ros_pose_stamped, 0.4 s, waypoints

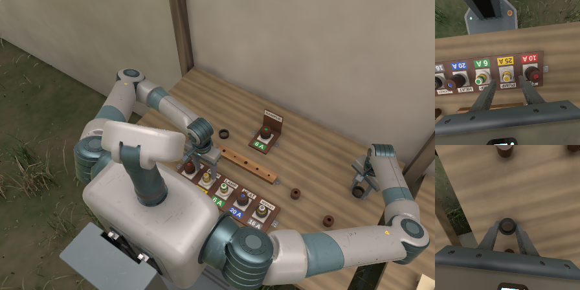R 668 -399 23, 0 0 -100, 42 91 0, 46. L 386 129 91, 0 -1 -100, -4 100 -1, 65. Base. Camera -150 -356 1292, 45 35 -82, 56 -83 -4
right_pose: {position: {x: 0.6680, y: -0.3992, z: 0.0228}, orientation: {x: 0.215, y: 0.977, z: 0.000, w: 0.000}}
right_gripper: {position: 0.0459}
left_pose: {position: {x: 0.3856, y: 0.1287, z: 0.0905}, orientation: {x: 0.018, y: -1.000, z: 0.003, w: 0.002}}
left_gripper: {position: 0.0645}
base: {forward: 0.0000, left: 0.0000, turn_left: 0.000}

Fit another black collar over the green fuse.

right_pose: {position: {x: 0.5880, y: -0.2761, z: 0.0746}, orientation: {x: 0.215, y: 0.977, z: 0.000, w: 0.000}}
right_gripper: {position: 0.0359}
left_pose: {position: {x: 0.5301, y: 0.1767, z: 0.0819}, orientation: {x: 0.018, y: -1.000, z: 0.002, w: 0.002}}
left_gripper: {position: 0.0639}
base: {forward: 0.0001, left: -0.0001, turn_left: 0.000}
